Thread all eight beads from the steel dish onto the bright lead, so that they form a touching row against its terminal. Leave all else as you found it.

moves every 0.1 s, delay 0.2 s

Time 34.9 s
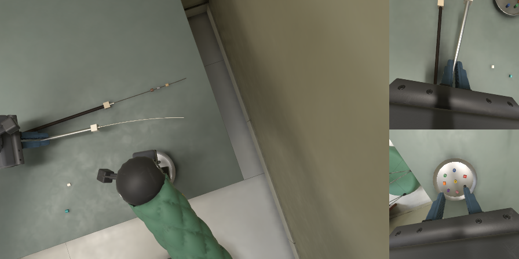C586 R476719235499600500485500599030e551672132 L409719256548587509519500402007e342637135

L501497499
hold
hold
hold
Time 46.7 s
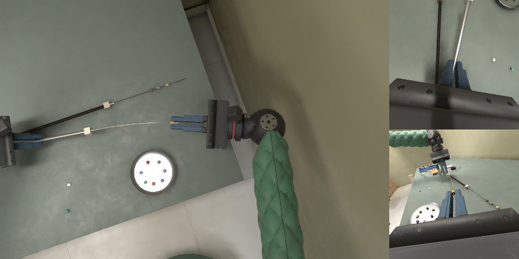C586 R487708265400507506506500600007e551667141 L406719256548587508517500402007e342636135

hold
hold
hold
hold
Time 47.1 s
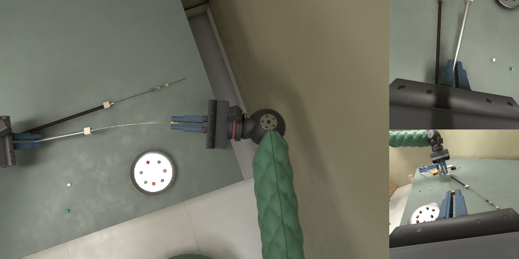C586 R487708265400507506506500600007e551667141 L406719256548587508517500402007e342636135

R499498498501499500500
R493498498501498499500
R487499499500497498500
R486499499500496497500
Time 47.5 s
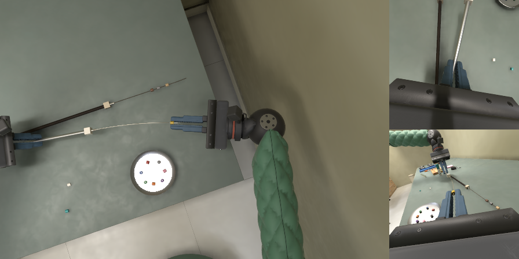C586 R486708265400507505505500600007e551667141 L406719255548587508517500402007e341636135

R489499499500496497507
hold
hold
hold
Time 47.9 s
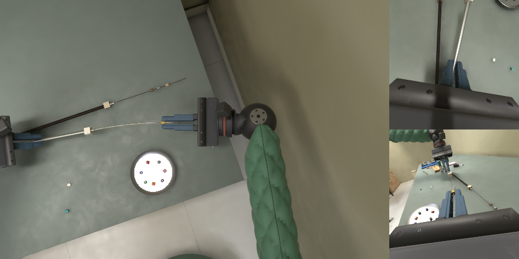C586 R482709265401511500500500600007e550665144 L406719256548587508517500402007e342636135

R501496498501500499500
R504489495500500495500
R506483490500500489500
R499491479500501480500
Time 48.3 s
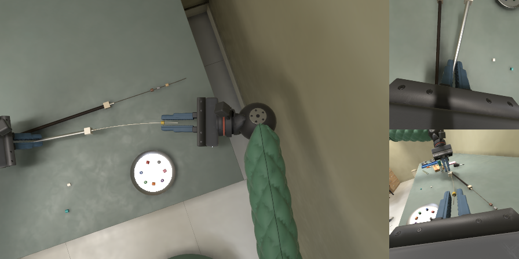C586 R482707265401514500500500600014e551666143 L406719256548587508517500402007e341636135

R490502470500501473500
R483511466499501470500
R483513467499501468500
R483516468499501467500
